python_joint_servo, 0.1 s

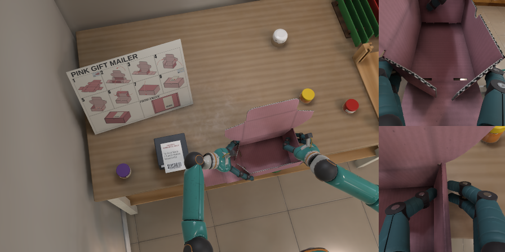R joints 35 35 -28 112 10 -80 143, 556 -207 853, 72 -5 -69, -12 -99 -5, 14, tips 0 -16 142, 12 15 144, -12 16 145. L joints 61 21 -29 49 99 -77 4, 550 -9 840, -12 -85 -50, -99 15 -2, 126, tips 0 78 144, 12 -73 145, -12 -71 147. Torso joints 471. Base. Camera 308 310 2146, 32 -12 -94, -35 -94 0
right.servo_j([0.609, 0.616, -0.487, 1.959, 0.174, -1.401, 2.491])
right.gripper.move(0.014)
right.move_thumb(0.000, -0.016, 0.142)
right.move_index(0.012, 0.015, 0.144)
right.move_middle(-0.012, 0.016, 0.145)
left.servo_j([1.060, 0.363, -0.498, 0.856, 1.724, -1.342, 0.070])
left.gripper.move(0.126)
left.move_thumb(0.000, 0.078, 0.144)
left.move_index(0.012, -0.073, 0.145)
left.move_middle(-0.012, -0.071, 0.147)
torso.move(0.471)
base.move(0.000, 0.000, 0.000)

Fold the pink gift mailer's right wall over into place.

right.servo_j([0.618, 0.610, -0.504, 1.941, 0.149, -1.403, 2.486])
right.gripper.move(0.000)
right.move_thumb(0.000, -0.010, 0.141)
right.move_index(0.012, 0.007, 0.143)
right.move_middle(-0.012, 0.007, 0.143)
left.servo_j([1.065, 0.356, -0.500, 0.834, 1.723, -1.350, 0.057])
left.gripper.move(0.118)
left.move_thumb(0.000, 0.059, 0.150)
left.move_index(0.012, -0.063, 0.149)
left.move_middle(-0.012, -0.048, 0.153)
